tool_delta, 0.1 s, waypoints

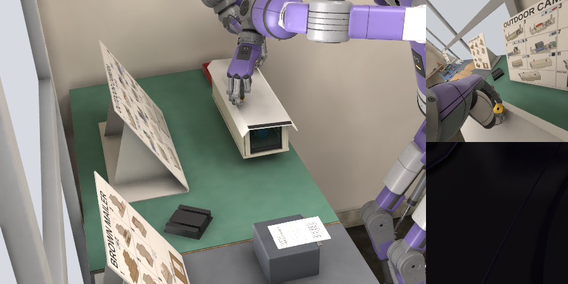R 60 833 1744, 0 100 0, 82 0 -58, 18, tips 14 29 124, 23 62 126, 6 62 126, -11 43 55. L 16 832 1539, 0 100 0, 37 0 93, 18, tips 15 -30 124, 23 -64 125, 6 -63 125, -10 -42 56. Base. Camera 959, -3 53 85, 100 6 0

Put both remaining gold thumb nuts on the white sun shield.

R500500501500500530486t501512497i499494498m500496499r500500500 L499500501500500530485t501488497i499505498m500503499r500500500 B501500500
